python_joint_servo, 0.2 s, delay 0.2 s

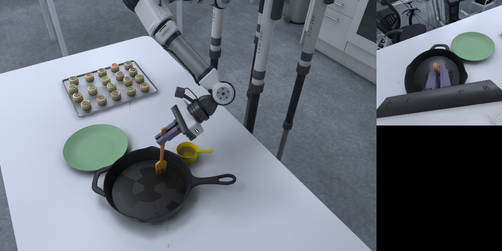R joints -13 107 -121 109 -124 97 -43, 657 359 915, 82 -17 -55, -19 -98 2, 6. Torso joints 664. Base. Camera 923 977 1590, -37 -63 -68, -87 50 0
arm.servo_j([-0.232, 1.871, -2.106, 1.910, -2.164, 1.686, -0.751])
arm.gripper.move(0.006)
torso.move(0.664)
base.move(0.000, 0.000, 0.000)

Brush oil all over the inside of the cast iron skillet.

arm.servo_j([-0.420, 1.791, -2.110, 1.539, -2.155, 1.609, -0.905])
arm.gripper.move(0.000)
